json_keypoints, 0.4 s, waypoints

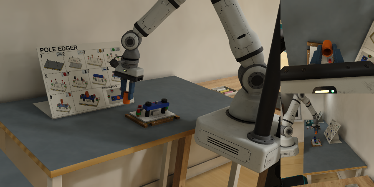R 440 288 120, 0 1 -100, 99 15 0, 26. Base. Camera -563 1262 614, 65 -68 -33, -70 -71 8
{"arm": {"points": [439.9, 286.8, 240.1, 417.7, 284.1, 120.0, 462.8, 290.9, 120.2]}, "base": [0.0, 0.0, 0.000]}

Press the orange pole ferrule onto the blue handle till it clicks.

{"arm": {"points": [407.9, 192.9, 258.7, 398.0, 190.7, 138.7, 418.8, 194.2, 138.8]}, "base": [0.2, 0.0, 0.000]}
